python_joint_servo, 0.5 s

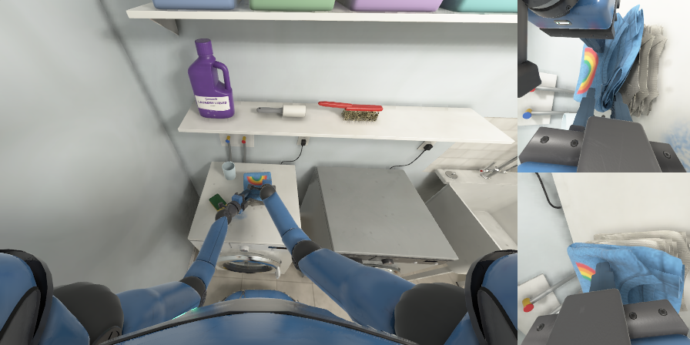R joints -21 23 57 -24 -39 124, 686 -43 85, 71 0 -71, -71 0 -71, 0. L joints -9 5 70 60 -20 -145, 622 63 91, 81 -43 -40, -44 1 -90, 28. Torso joints 841. Base. Camera 106 0 912, 63 0 -77, 0 -100 0
right.servo_j([-0.369, 0.397, 0.998, -0.416, -0.688, 2.169])
right.gripper.move(0.000)
left.servo_j([-0.157, 0.086, 1.229, 1.054, -0.349, -2.534])
left.gripper.move(0.028)
torso.move(0.841)
base.move(0.000, 0.000, 0.000)

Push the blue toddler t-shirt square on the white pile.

right.servo_j([-0.368, 0.400, 0.991, -0.415, -0.685, 2.168])
left.servo_j([-0.160, 0.064, 1.322, 0.736, -0.467, -2.169])
